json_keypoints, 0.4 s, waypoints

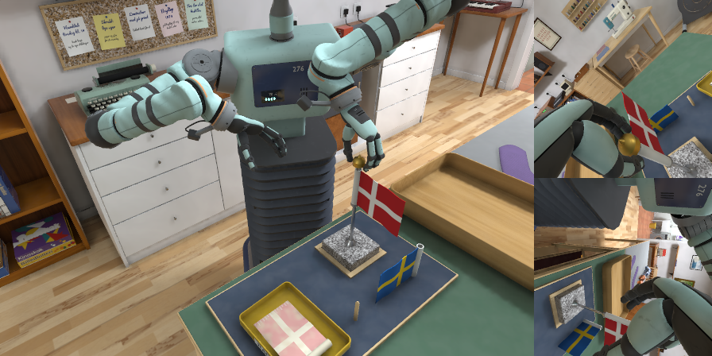R 419 -89 276, 57 39 -72, -61 79 -6, 70, tips 13 -2 105, 17 81 106, 3 81 105. L 471 98 280, 0 0 -100, -79 -61 0, 31, tips 13 -18 104, 20 -62 105, 6 -61 106. Base. Camera 1079 -129 689, -82 4 -57, 10 99 -6
{"right": {"points": [349.7, -135.5, 362.1, 446.1, -124.5, 278.4, 391.2, -53.3, 273.0], "thumb": [12.8, -2.0, 104.9], "index": [17.3, 80.7, 105.7], "middle": [3.2, 80.7, 105.4]}, "left": {"points": [471.3, 98.9, 399.6, 451.2, 82.8, 279.7, 491.6, 113.9, 279.6], "thumb": [12.7, -17.9, 104.2], "index": [20.1, -61.6, 105.5], "middle": [5.8, -61.4, 105.7]}, "base": [0.0, 0.0, 0.000]}

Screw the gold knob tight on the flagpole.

{"right": {"points": [349.8, -135.2, 362.3, 446.0, -124.1, 278.5, 391.4, -53.3, 273.1], "thumb": [12.9, -1.8, 105.0], "index": [17.2, 80.5, 105.5], "middle": [3.3, 80.8, 105.4]}, "left": {"points": [471.4, 97.8, 399.9, 470.9, 72.5, 279.8, 471.6, 123.6, 279.9], "thumb": [12.8, -18.0, 104.3], "index": [20.2, -61.4, 105.5], "middle": [5.8, -61.5, 105.7]}}
